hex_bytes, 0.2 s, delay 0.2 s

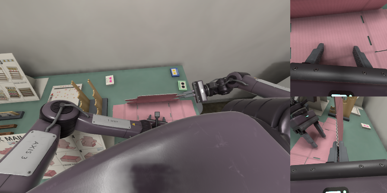R 193 552 320, -94 32 -6, -18 -35 92, 2. L 71 677 238, 12 70 70, 98 0 -17, 70. Base. Head -26 60. Camera 1515, 0 87 50, 100 0 0

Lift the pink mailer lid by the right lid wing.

7FB76382E8077CA735FCC8008008008008008005D1800800800800800
